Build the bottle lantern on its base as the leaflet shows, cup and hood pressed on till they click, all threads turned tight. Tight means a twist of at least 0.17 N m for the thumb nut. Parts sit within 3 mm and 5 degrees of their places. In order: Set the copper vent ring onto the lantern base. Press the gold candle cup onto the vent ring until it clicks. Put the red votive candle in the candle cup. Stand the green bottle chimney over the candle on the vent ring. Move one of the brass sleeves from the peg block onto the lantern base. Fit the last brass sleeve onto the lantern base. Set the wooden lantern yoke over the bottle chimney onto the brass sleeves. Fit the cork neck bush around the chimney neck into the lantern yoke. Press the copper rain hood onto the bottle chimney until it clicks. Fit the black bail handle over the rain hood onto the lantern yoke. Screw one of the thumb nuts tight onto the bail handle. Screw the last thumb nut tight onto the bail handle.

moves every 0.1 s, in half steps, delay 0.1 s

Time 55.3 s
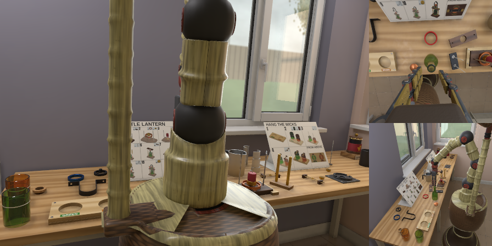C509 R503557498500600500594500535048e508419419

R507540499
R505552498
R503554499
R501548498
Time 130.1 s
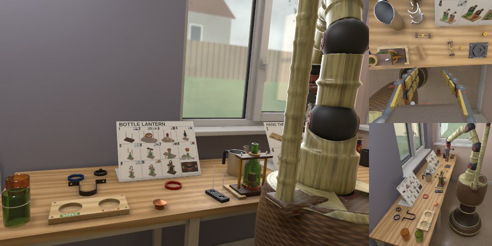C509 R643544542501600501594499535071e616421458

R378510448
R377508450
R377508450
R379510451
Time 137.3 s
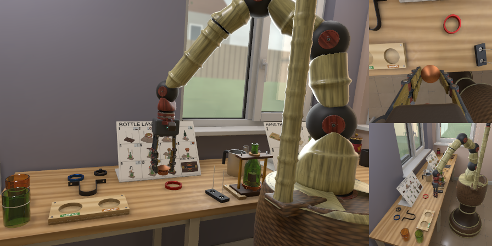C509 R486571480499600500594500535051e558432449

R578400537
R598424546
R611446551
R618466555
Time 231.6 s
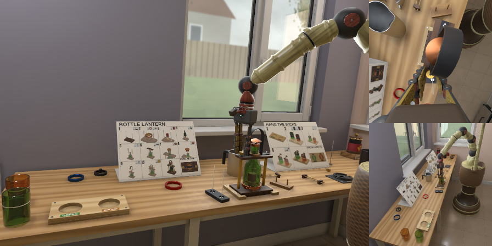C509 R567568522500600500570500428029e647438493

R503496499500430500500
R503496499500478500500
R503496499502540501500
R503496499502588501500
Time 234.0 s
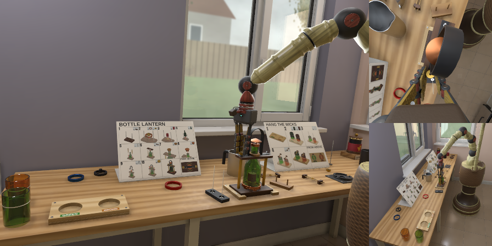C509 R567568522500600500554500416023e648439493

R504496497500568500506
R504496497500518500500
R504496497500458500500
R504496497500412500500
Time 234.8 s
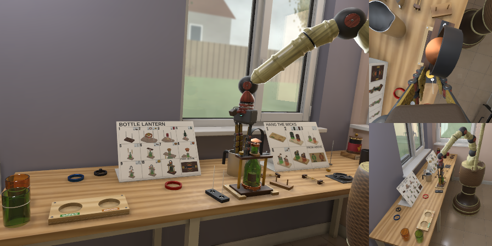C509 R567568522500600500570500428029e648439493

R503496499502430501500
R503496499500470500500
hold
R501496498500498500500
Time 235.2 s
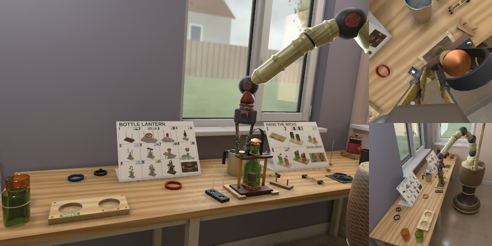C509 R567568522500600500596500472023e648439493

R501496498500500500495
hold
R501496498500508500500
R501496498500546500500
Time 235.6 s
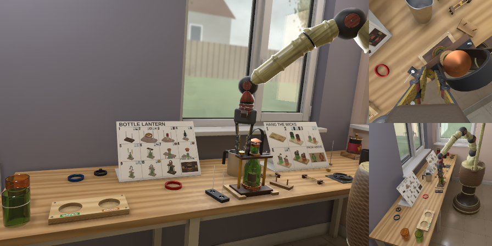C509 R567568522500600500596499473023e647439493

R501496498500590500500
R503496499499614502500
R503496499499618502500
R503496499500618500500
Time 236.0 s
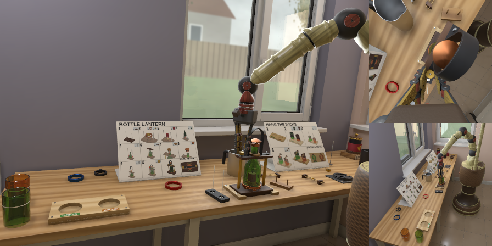C509 R567568522500600500570499429023e647439493

R503496499500608500510
R503496499500568500506
R503496499500518500500
R503496499500458500500
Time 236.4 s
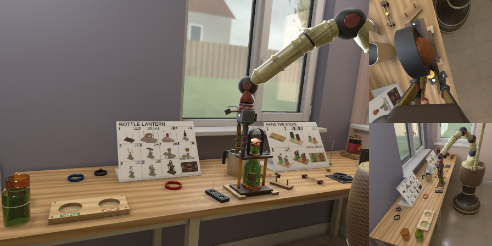C509 R567568522500600500507500400023e648439493

R503496499502412501500
R504496497502390501500
R504496497500386500500
R503496499500386500500
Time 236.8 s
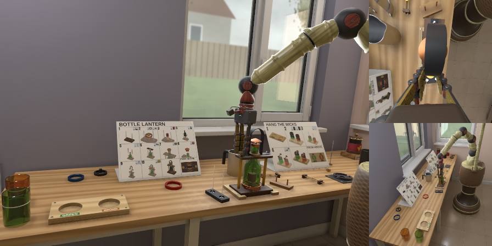C509 R567568522500600500554500416029e648439493

R503496499500394500490
R503496499500430500500
R503496499500478500500
R503496499500540500500
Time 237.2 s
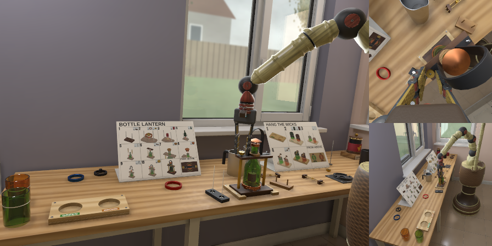C509 R567568522500600499595500470029e648439493

R503496499500588500500
R503496499500610500500
R504496497500616500500
R504496497500616500500
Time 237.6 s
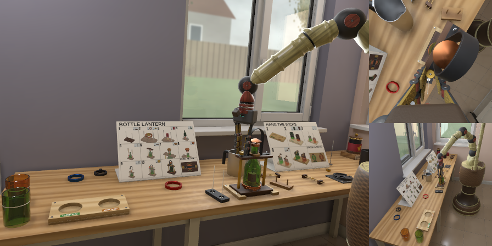C509 R567568522500600500562500422023e648439493

R504496497500608500506
R504496497500568500500
R504496497500518500500
R504496497500458500500
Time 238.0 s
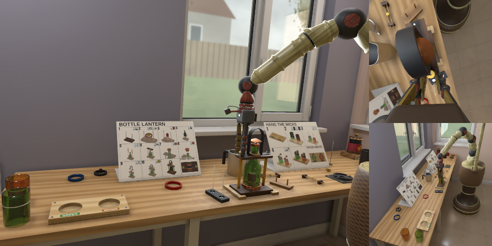C509 R567568522500600500507500400023e648439493

R501496498500412500500
R500496500500390500500
R503496499502386501500
R503496499502388501500
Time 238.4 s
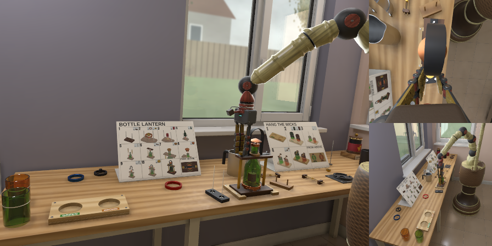C509 R567568522500600500554499416029e648439493

R504496497500394500490
R503496499500430500500
R503498499500478500500
R503496499500540500500
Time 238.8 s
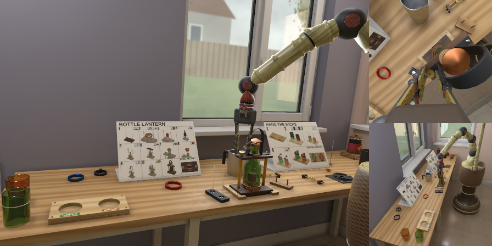C509 R567568522500600500595500470029e648439493

R503496499500586500500
R503496499500610500500
R501496498500616500500
R503496499500618500495
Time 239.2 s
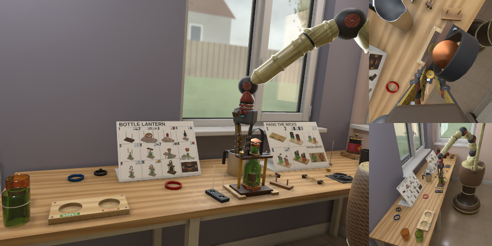C509 R567568522500600500570500429023e648439493

R503496499500610500510
R503496499500568500506
R503496499500516500500
R503496499502456501500
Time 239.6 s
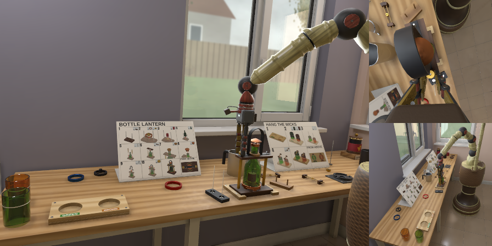C509 R567568522501600500507500400023e648439493

R503496499502414501500
R504496497500392500500
R504496497500386500500
R503496499500386500500
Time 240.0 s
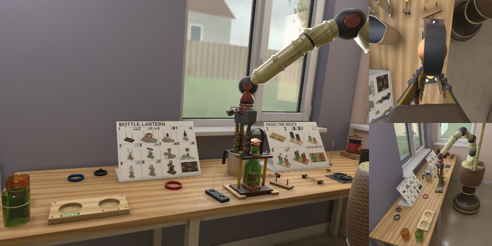C509 R567568522500600500562500421029e648439493

R503496499500394500490
R503496499500430500500
R503496499500470500500
R501496498500492500500
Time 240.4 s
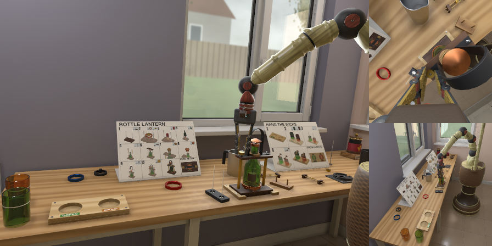C509 R567568522500600500596500472023e648439493

hold
R502496497500500500495
hold
R502496497500508500500
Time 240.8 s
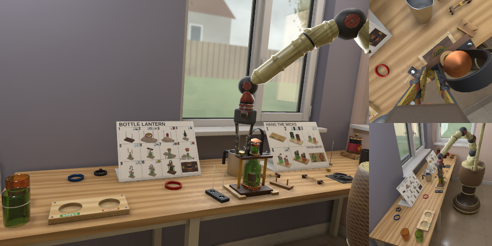C509 R567568522500600500596500473023e648439493

R501496498500548500500
R501496498499590502500
R501496498499612502500
R501496498499618502500
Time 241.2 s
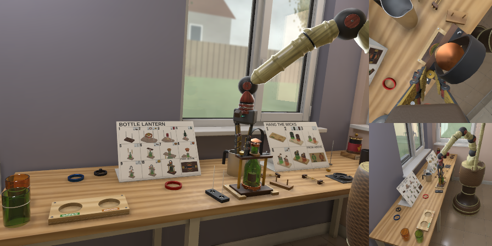C509 R567568522500600500577500437023e648439493

R501496498500618500500
R501496498500610500510
R501496498500570500506
R501496498499524502500
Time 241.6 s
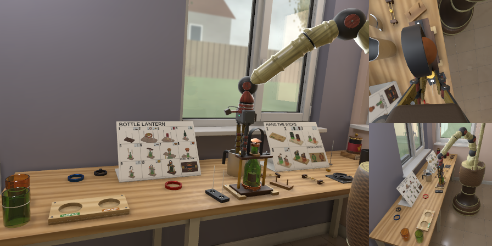C509 R567568522501600500508500400024e647439493

R503496499499488502500
R505496498500470500500
R505494498502464501500
R503496499502462501500
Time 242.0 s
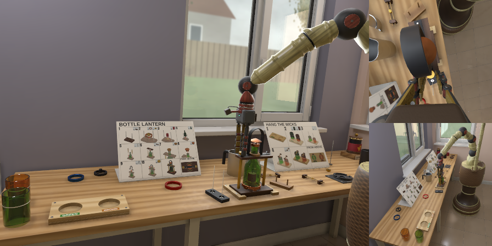C509 R567568522501600500520500402029e648439493

R503496499500462500500
R501496498500458500500
R501496498500434500500
R503496499500406500500
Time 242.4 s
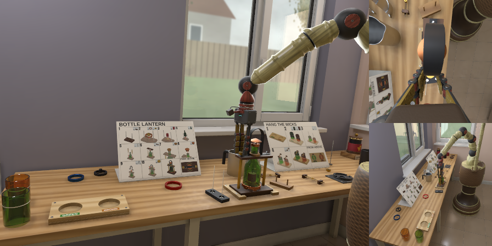C509 R567568522500600500548500412029e648439493

R503496499500390500500
R503496499500394500490
R504496497500430500500
R504496497500478500500
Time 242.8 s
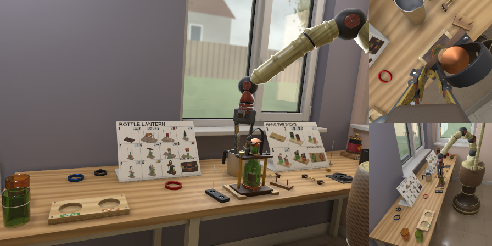C509 R567568522500600500594500467029e648439493

R503496499500538500500
R503496499500586500500
R503496499500612500500
R503496499500618500500
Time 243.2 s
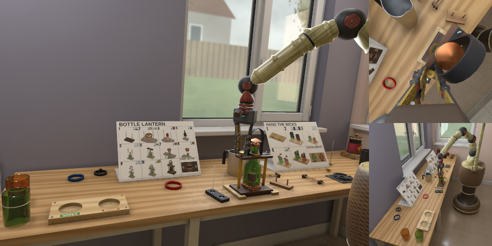C509 R567568522500600500577499437023e648439493

R503496499500500500495
hold
hold
hold
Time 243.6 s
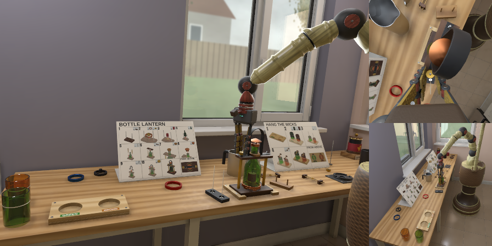C509 R567568522501600500570499429023e648439493

hold
R501496498500500500510
R501496498501498503506
R501496498501488503500
R501496498502452501500
R504498497500422500500
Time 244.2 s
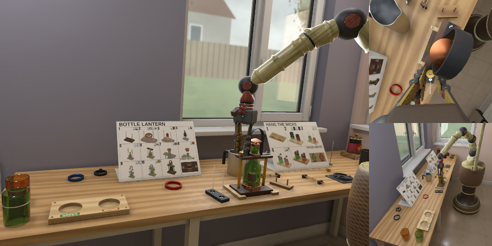C509 R567568522500600500572500431027e648439493

R504496497500438500500
hold
hold
R503498499500500500483
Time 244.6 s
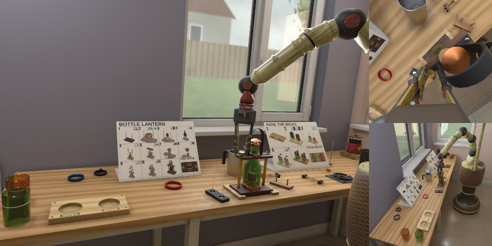C509 R567568522500600500593500463029e648439492

R503498499
hold
hold
hold
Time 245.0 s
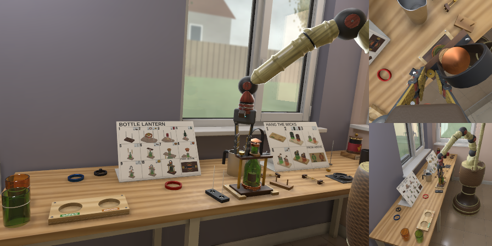C509 R567568522500600500593500463025e648439493

hold
hold
hold
R501496498500502500500
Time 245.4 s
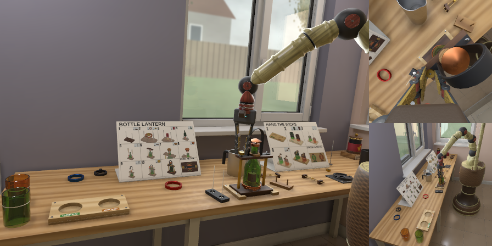C509 R567568522500600500593500463023e648439493

R501496498500516500500
R501494498499530502500
R502494497501538503500
R499494497501540503500
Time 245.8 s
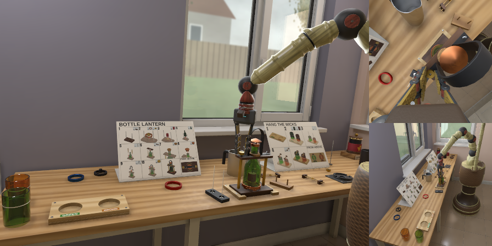C509 R567568522500600500589499454022e648439493

R499496497500540500500
R501496498499538502500
R501496498499526502500
hold
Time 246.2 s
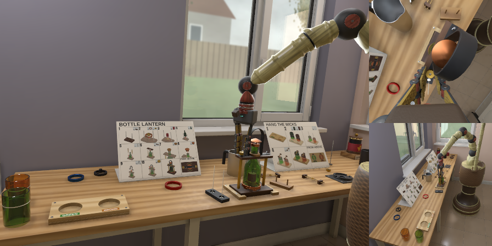C509 R567568522500600500573500432022e648439492

hold
R501494498500516500500
R501494498500532500500
R501496498500540500500
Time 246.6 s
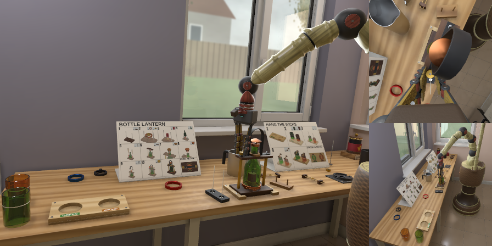C509 R567568522500600500568500426022e648439493

R503496499499540502500
R504496497499540502500
R505496498500538500500
R505496498501526498500
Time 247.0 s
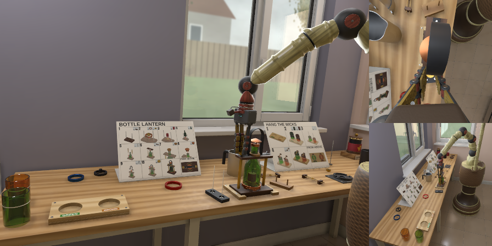C509 R566568522499600500545500411022e648439493

hold
R504496497500504500500
hold
R504496497500502500510
R504496497500502500509
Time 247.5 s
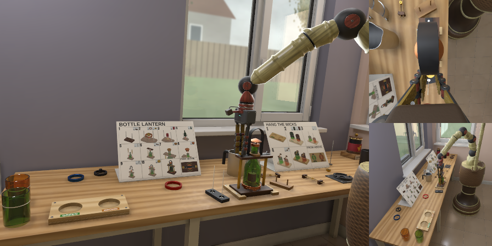C509 R566568522500600500535500407022e648439493

hold
hold
hold
R503496499
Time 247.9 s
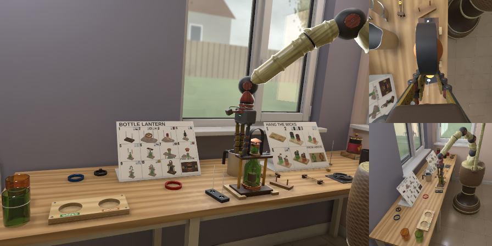C509 R567568522500600500535500406032e648439492

hold
hold
R503474499
R503448499
R503414499
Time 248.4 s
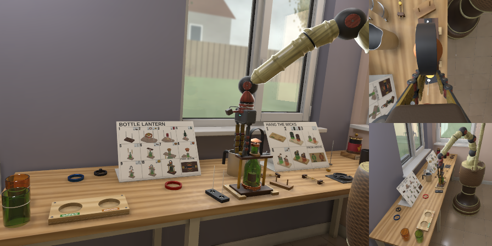C509 R567567522500600500535500406032e648439492

R509392500500498500512
R519376511500496500500
R538376521500492500500
R567398540500484500500
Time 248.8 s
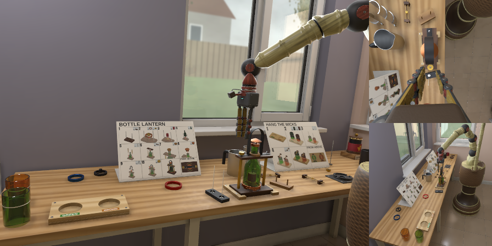C509 R568547523499600500536500407032e657431490

R592426553501476498500
R612466562499468497500
R616494567499464497500
R620514569501460498500
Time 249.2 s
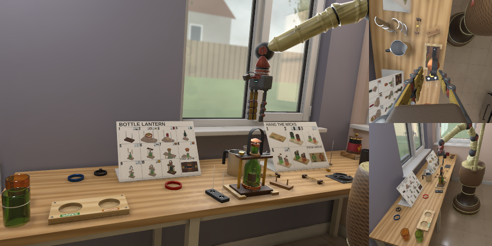C509 R588532534499600500553500415044e676422489

R618520568503456499500
R621524567502452497500
R621524567502450497500
R618524568502448497500
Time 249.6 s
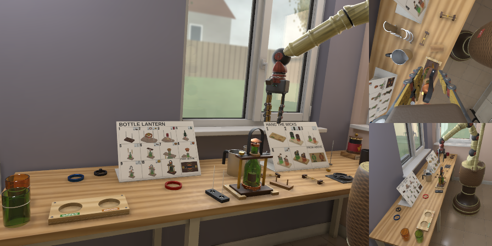C509 R609536547499600499574501433044e684420490

R618524568504446497500
R621526567504444497500
R621524567503444499500
R620524569501444498500
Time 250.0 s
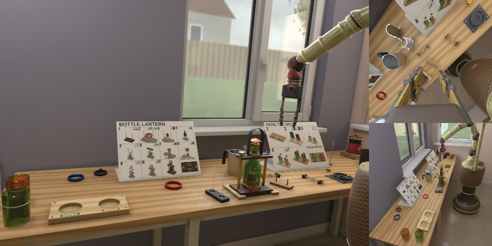C509 R632541561499600500594501465044e692420492

R620526569502444497500
R620526569502444497500
R619526566504444497500
R619524566504444497500
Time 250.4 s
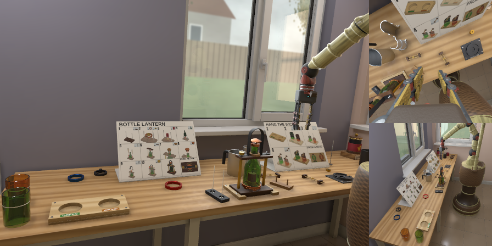C509 R656547575498600499600502504044e697421498

R621526567504446497500
R620526569502450497500
R620526569502452497500
R618528568502456497500
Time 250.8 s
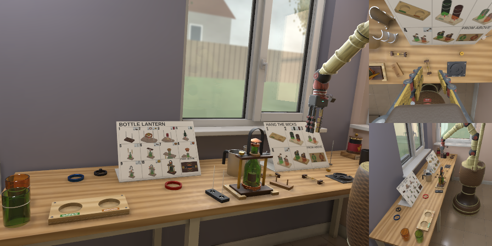C509 R680552589498600499591502541044e702423506

R617532565504458497500
R612546562502462497500
R605562558502468497500
R591586551502476497500
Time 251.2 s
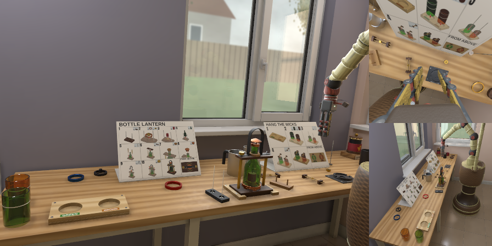C509 R703559603498600499575502566044e708428519

R573604541504482497500
R550616526504488497500
R529620514
R511612504
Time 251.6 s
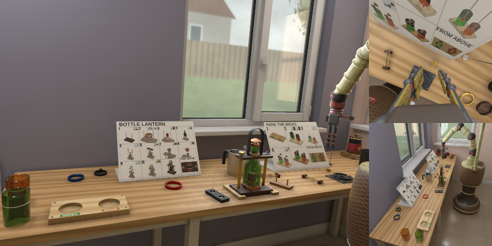C509 R719579612499600499565501576044e715440535

R503596499503498499500
R499566497
R499540497
R499516497
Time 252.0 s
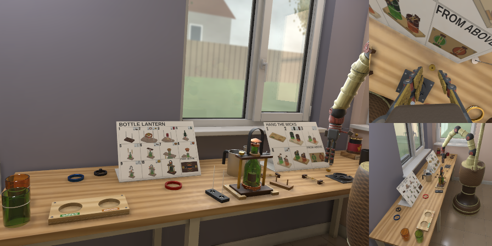C509 R720600613499600499564501576044e716451545

hold
hold
hold
hold
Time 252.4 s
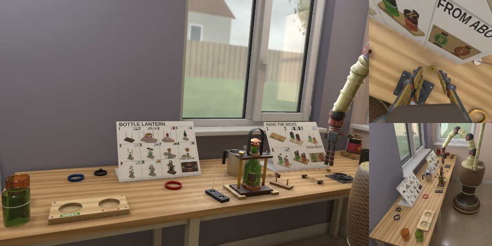C509 R720602613499600500564500577044e716452546

hold
R497498498
hold
hold
R499496497
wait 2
R503502502
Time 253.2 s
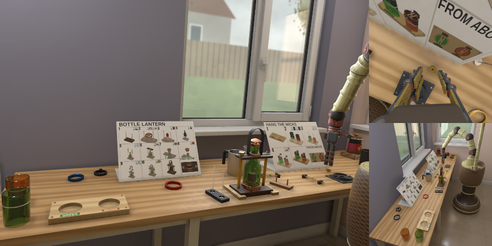C509 R720602613499600500564500577044e716452546

R506508506
R504514505499500497500
R502514501
hold
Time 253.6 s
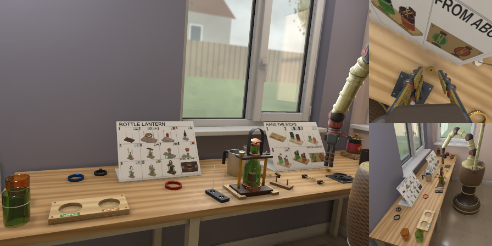C509 R721605614500600500564500577044e716454548

R499500497
hold
hold
R501506498
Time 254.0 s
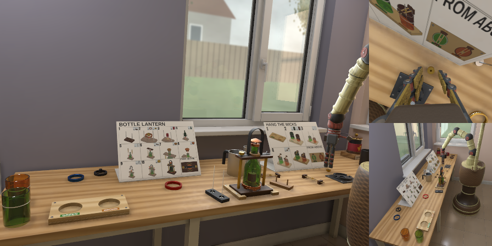C509 R721606614500600500564500577044e716455549

R502516497
R502526497
R501528498
R499522497
